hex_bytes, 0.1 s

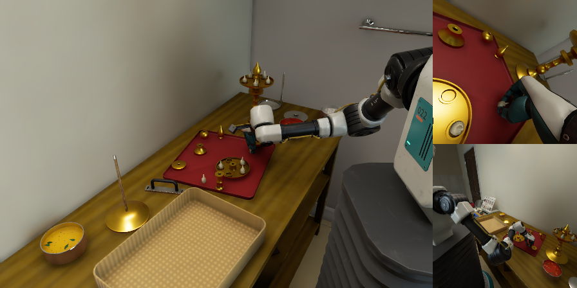R 127 706 1065, 13 99 4, -27 0 96, 3, tips 15 34 125, 15 61 125, 7 44 66, -10 41 59, -22 41 54. Base. Camera 728, -1 54 84, 100 2 0

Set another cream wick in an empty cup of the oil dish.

7EC7FF78B800800800FFF800800800800800800800800800800800800800800800800800800
